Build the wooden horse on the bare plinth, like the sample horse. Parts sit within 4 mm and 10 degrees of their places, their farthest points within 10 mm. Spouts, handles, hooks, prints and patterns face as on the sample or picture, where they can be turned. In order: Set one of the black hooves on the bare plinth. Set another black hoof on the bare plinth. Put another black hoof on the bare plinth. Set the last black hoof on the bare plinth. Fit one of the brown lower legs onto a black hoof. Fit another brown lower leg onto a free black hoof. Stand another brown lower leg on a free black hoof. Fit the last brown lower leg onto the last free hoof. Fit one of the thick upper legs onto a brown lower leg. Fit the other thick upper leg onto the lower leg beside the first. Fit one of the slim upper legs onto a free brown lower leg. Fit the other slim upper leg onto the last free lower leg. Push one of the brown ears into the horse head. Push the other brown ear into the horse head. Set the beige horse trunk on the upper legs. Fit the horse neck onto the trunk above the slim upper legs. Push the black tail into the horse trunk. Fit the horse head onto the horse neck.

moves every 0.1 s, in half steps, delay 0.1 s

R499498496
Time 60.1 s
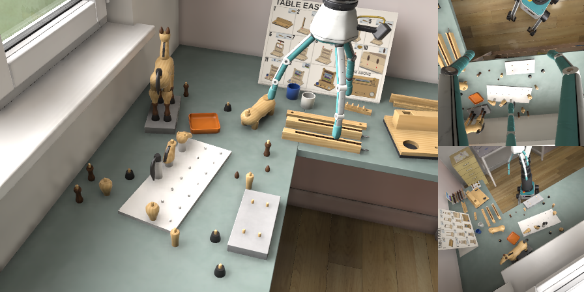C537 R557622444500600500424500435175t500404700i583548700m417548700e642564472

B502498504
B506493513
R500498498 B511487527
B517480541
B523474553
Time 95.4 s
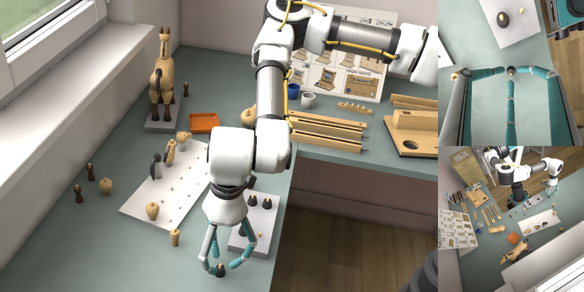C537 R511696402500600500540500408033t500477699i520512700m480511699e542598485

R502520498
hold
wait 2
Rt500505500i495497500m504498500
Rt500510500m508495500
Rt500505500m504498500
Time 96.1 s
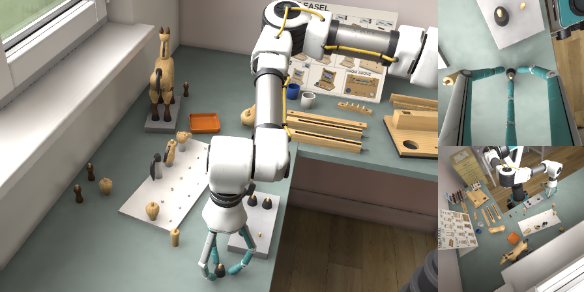C537 R511699402500600500540500408028t500480699i518510700m482510699e542600485

Rt500505500i495497500m504498500
Rt500503499i496498499m503499499
Rt500509497i489494496m510494496
Rt500514495i483490493m517490493
Rt500514495i482489492m518489493
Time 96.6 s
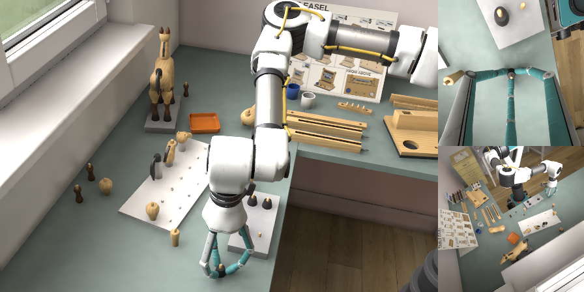C537 R511699402500600500540500408017t500486699i513508699m487507699e542600485

hold
Rm517490493
hold
hold
R507478503
R514456511e508474519
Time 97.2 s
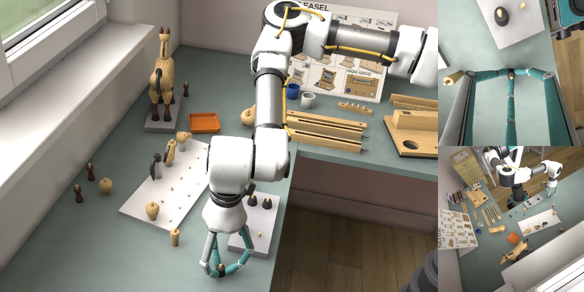C537 R511698402500600500540500408015t500487699i513508699m488507698e542600485

R532440530498500498500e519462545
R550442549496500499500e532460569
R566454565496500499500
R573466573496500499500
R575480573496498499500
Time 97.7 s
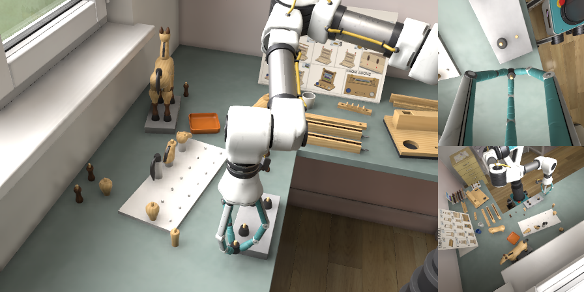C537 R522688412499600497540498408015t500487699i513508699m488507698e549592499

R571492570
R557508552498500498500
R539518535
R521518516500500498500
Ri484488493
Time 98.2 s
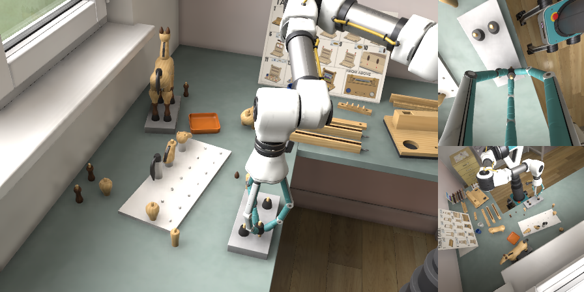C537 R533689424500600495540495409015t500487699i513508699m488507698e557594512

hold
hold
R499502496500500498500
R499506496
R499510496500500498500
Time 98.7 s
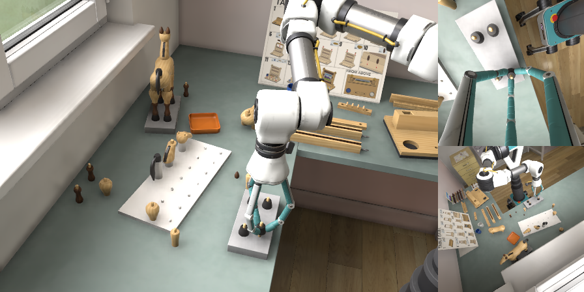C537 R533690424501600495540495409015t500487699i513507699m488507698e557594512

R500512498e500504500
R502514498
R502516498
R502518498
R502522498
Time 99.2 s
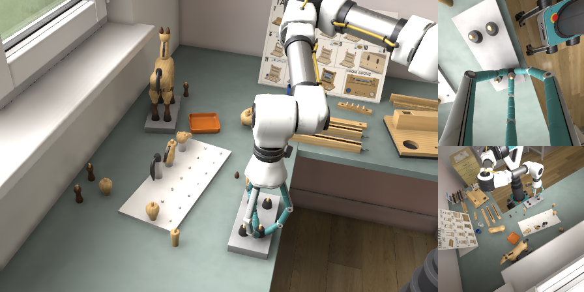C537 R533693423501600494540494409015t500487699i513507699m489507698e557595512

R502522498
R502518498
Ri482490493m515489494
hold
hold
R502504498
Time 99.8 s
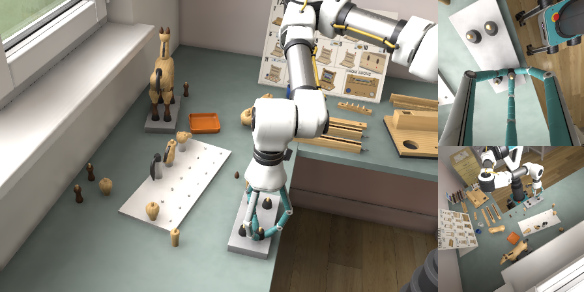C537 R533694423501600495540495409015t500487698i513507699m489508698e556596512

R502496498
R502494498
hold
Rm515488494
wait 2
R502496498t500507498i490495497m507494497
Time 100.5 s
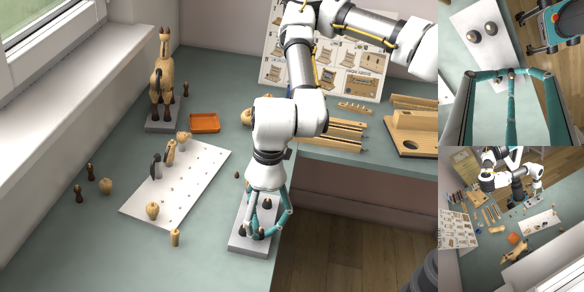C537 R533694423502600495540494409015t500486699i514507699m489507698e556596512

R502490498t500501500i499500500m500501500
R502470500t500499500i501501500m499501500
R496450501t500499500i501501500m499501500
R476442511501500504500t500498500i502501500m498501500
R449450522503502507500t500495500i504502500m495502500e512468510
R422464538504502511500t500495500i503502500e512476510
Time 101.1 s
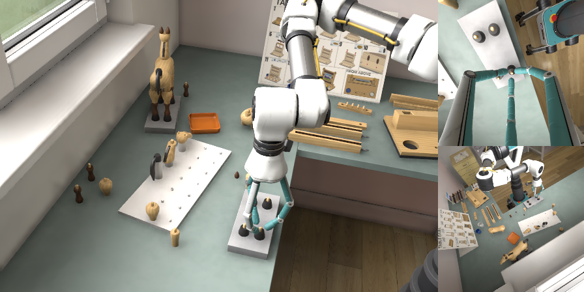C537 R530686425500600495540495409020t500484699i515508699m487509699e558591513

R401474546505502513500t500496500i502502500m496502500e513482514
R392482552503500514500m498501501
R386486553503500516500
R386488553505500515500
R386492551505502515500e498506498
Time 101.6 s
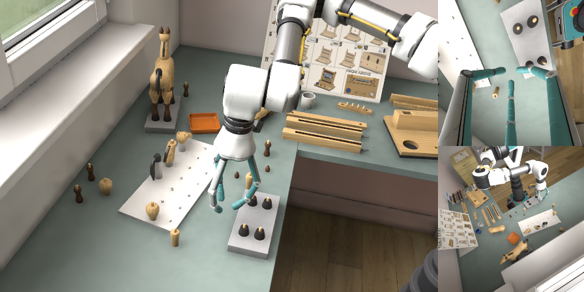C537 R508682435491600497540501408029t500479699i518510699m482511699e560589515

R386494551505502515500e495506495
R386496553503502518500e493510493
R386496553503500518500e490510490
R386498553503500518500
R386498553505502517500
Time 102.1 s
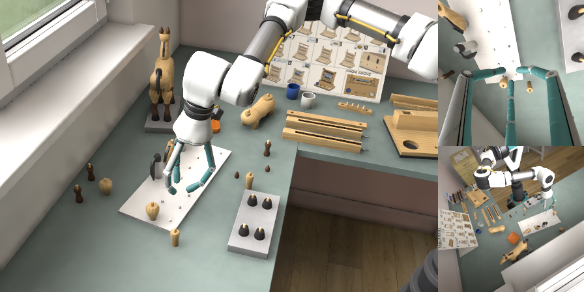C537 R482681447480598500539508408029t500479699i518510699m482511700e558591513

R386500551505502517500m499500500
R386500551505502515500
R386502551503502516500e478522472
R386504553503502518500t500499501e475524468
R386504553503500518500e474524462
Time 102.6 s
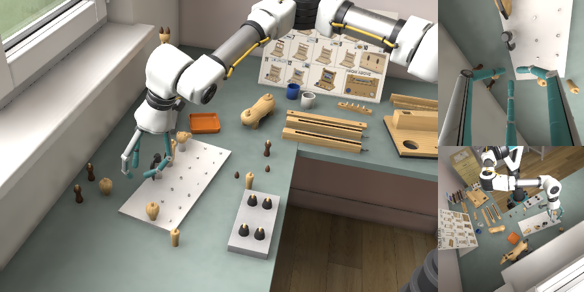C537 R456681459470595503536514408029t500479699i518510699m481511700e553595507

R388508550503500518500
R393510549505500515500
R412518540505502513500
R434522529504502511500
R464516515
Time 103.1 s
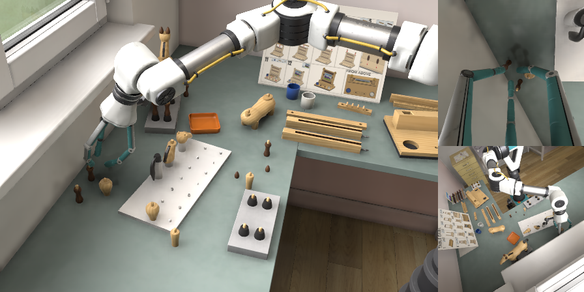C537 R432684470460592505534520408030t500478700i518510699m481511700e547602497

R485506507501500506500
hold
hold
hold
R502516498
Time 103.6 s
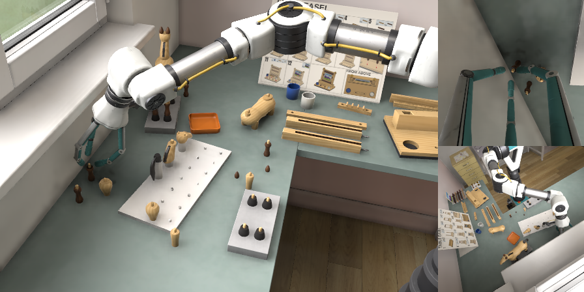C537 R429686472457590506533521408030t500478700i518510699m481511700e547604496

R502534498
R500548498
R500548498e493528485
R500538498
R502530498
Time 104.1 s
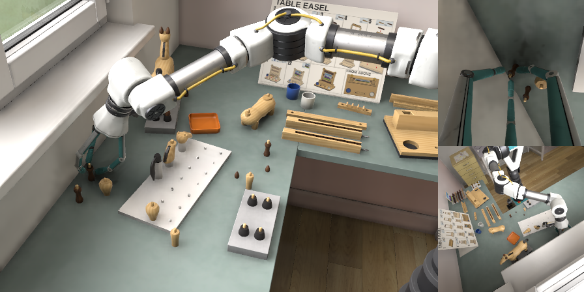C537 R428694472457590506533521408030t500478700i518510699m481511700e546608494

R502516498
hold
hold
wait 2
Rt500504500i498499500m503499500
Rt500509500i493496500m507496500
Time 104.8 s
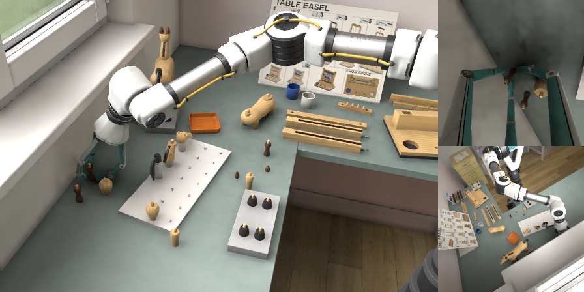C537 R428697472457590506533522408030t500478700i518510699m481511700e546610494

Rt500504500i498499500m503498500
Rt500506498i493496498m507495498
Rt500503500i499499500m502499500
Rt500505500i497498500m504498500
Rt500498501i498499501m503499501
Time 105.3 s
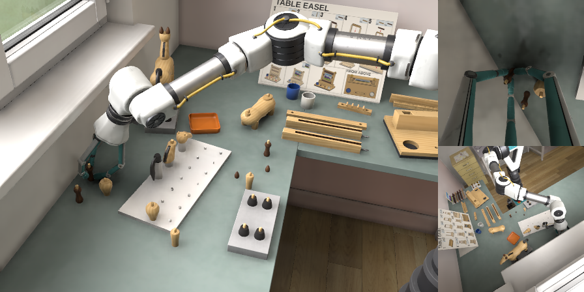C537 R428697472457590506533522408014t500487699i512507699m488507699e546610494

Rt500498500i497498501m504498500
Rt500507498i494497498m506496498
Rt500515495i487493494m514492493
Rt500521492i479489489m522487489
Rt500518493i480488490
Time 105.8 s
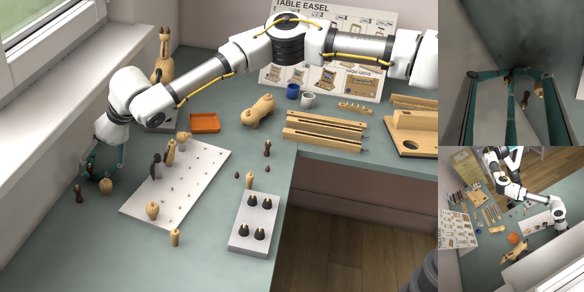C537 R428697472457590506533522408010t500489699i510506699m490506699e546610494

hold
hold
R510472498498506498500
R521444494497514496500
R545416489495524495500
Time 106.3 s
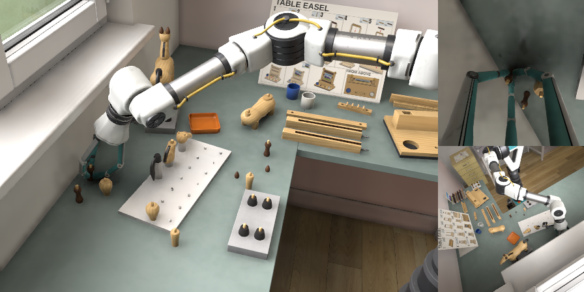C537 R429695472458591506532521408009t500490699i509506698m491507699e546608495

R570410482495530493500e520436539
R593420478492536491500e528436548
R607432475492538491500e532442549
R619448473494538489500e534454546
R623460470494538491500i480489491e533464544
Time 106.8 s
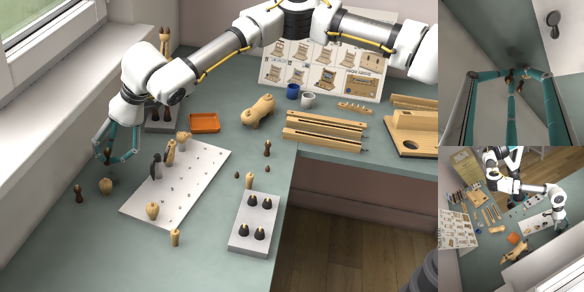C537 R446679468464593511510515402009t500490699i509506698m491507699e553594506

R626472467496540491500e530470537
R628480467496540491500e527474532
R628486467496540491500e523478526
R628492469497540493500e523482526
R628496467497540493500e521488522
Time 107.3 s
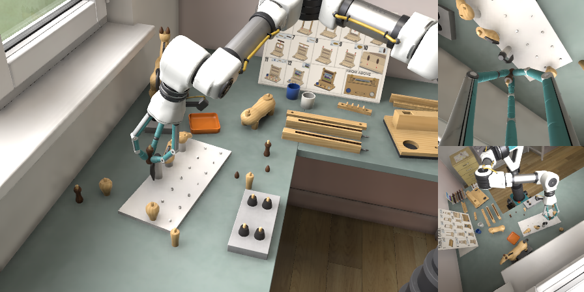C537 R474674462473595517481512402009t500490699i509506698m491507699e559588513

R628500467498540492500e515488515
R628504467499540494500
R626508467501540494500
R626512469501540496500
R626514467501540496500i480490491m522487489e500500498
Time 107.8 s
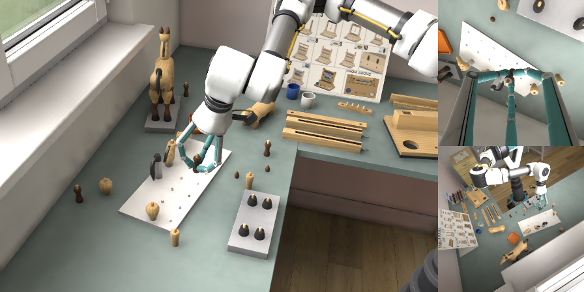C537 R502675456482596522454512412009t500490699i509506698m491507699e562586516

R626518467501540496500e497500494
R618522469503540495500e493502493
R599530475503534495500e488510488
R571532480504526497500
R540524488
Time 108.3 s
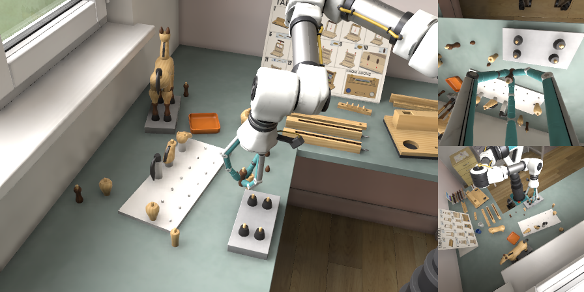C537 R527680450491596528432514428009t500490699i509506698m491507699e560587514

hold
hold
R502498498
R502498498
hold
R502504498496500501500
